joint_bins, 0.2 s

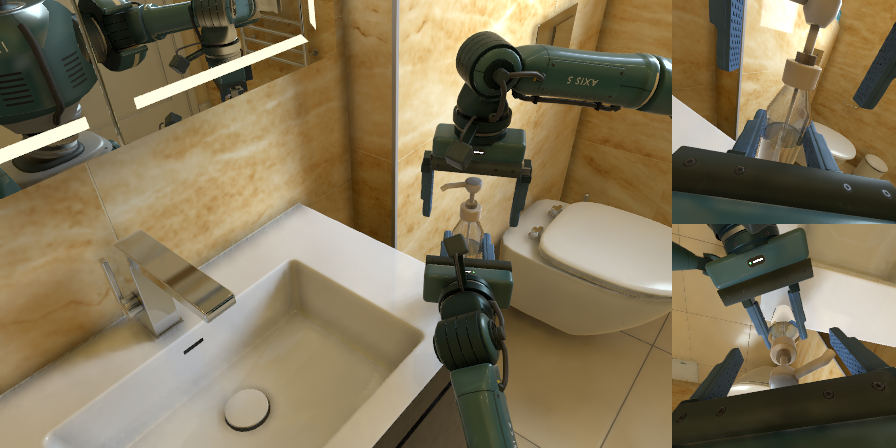R joints 99 36 -84 85 -84 102 -66, 514 -187 156, 1 0 -100, 90 43 1, 108. L joints 28 -10 -37 89 -138 36 -28, 519 -196 94, 50 -86 -8, -87 -50 1, 44. Torso joints 377. Camera 242 359 583, 56 -57 -60, -74 -66 -6

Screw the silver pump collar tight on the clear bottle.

126 128 130 128 126 129 47 249 128 128 128 128 128 128 128 81 128
